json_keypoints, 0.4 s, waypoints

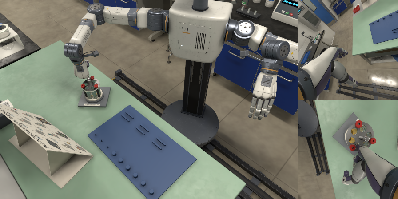R 346 -536 115, -71 -30 -63, 59 24 -77, 59, tips 15 17 107, 26 140 102, 5 41 64, -10 38 59, -21 38 54. L 448 330 257, 0 0 -100, -100 0 0, 96, tips 15 12 123, 21 -105 124, 4 -107 125, -13 -106 122, -28 -105 102. Base. Camera 1176 218 1008, -61 -29 -74, -37 93 -6
{"right": {"points": [431.8, -499.8, 190.8, 323.3, -545.4, 145.2, 369.4, -526.7, 84.4], "thumb": [15.5, 16.5, 106.8], "index": [25.6, 139.7, 101.6], "middle": [5.2, 40.6, 64.2], "ring": [-9.8, 37.6, 59.1], "little": [-21.1, 37.7, 54.3]}, "left": {"points": [447.8, 330.2, 377.5, 389.7, 330.3, 257.5, 505.7, 330.3, 257.4], "thumb": [14.8, 12.2, 123.0], "index": [20.8, -105.3, 123.7], "middle": [3.6, -106.6, 125.1], "ring": [-12.9, -106.4, 121.5], "little": [-27.7, -104.7, 102.0]}, "base": [0.0, 0.0, 0.000]}

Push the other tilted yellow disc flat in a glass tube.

{"right": {"points": [431.8, -500.5, 191.3, 322.7, -546.4, 147.1, 368.4, -527.8, 85.5], "thumb": [15.4, 16.4, 106.8], "index": [25.3, 141.9, 98.7], "middle": [5.2, 40.7, 64.5], "ring": [-10.2, 37.7, 59.3], "little": [-20.5, 37.7, 54.4]}, "left": {"points": [447.8, 329.8, 377.6, 389.7, 329.9, 257.6, 505.7, 329.9, 257.6], "thumb": [14.8, 12.2, 123.3], "middle": [3.7, -107.2, 125.1], "ring": [-12.9, -105.9, 121.4], "little": [-27.7, -104.9, 102.1]}}
